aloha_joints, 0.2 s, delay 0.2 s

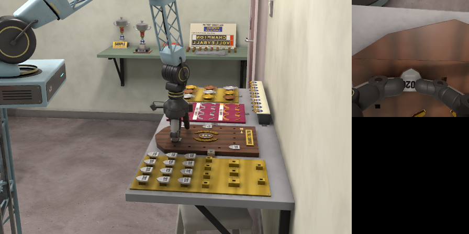R joints -19 53 8 113 -19 13 -36, 581 270 19, 1 5 -100, 19 98 5, 15, tips 0 -21 155, 30 121 160, 0 17 158, -30 120 161. Torso joints 588. Base. Camera 469 -1407 651, 6 95 -30, 100 -7 0
[-0.335, 0.926, 0.148, 1.975, -0.338, 0.227, -0.627, 0.10, 0.000, -0.021, 0.155, 0.030, 0.121, 0.160, 0.000, 0.017, 0.158, -0.030, 0.120, 0.161, 0.588, 0.000, 0.000, 0.000]

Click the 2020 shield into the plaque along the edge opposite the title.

[-0.339, 0.961, 0.142, 1.957, -0.341, 0.210, -0.626, 0.09, 0.000, -0.022, 0.157, 0.030, 0.120, 0.161, 0.000, 0.016, 0.159, -0.030, 0.122, 0.159, 0.587, 0.000, 0.000, 0.001]
